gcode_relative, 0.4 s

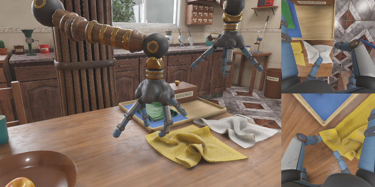R 646 39 64, 0 0 -100, 100 5 0, 65, tips 0 -42 179, 146 0 157, 0 43 179, -146 0 157. L 575 477 213, -1 0 -100, -71 70 1, 65, tips 0 43 179, 147 0 157, 0 -42 179, -145 0 158. Base. Camera 1167 -307 389, -83 47 -30, 49 87 0

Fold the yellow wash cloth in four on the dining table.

T1 G91 G1 X2.7 Y0.2 Z-25.3
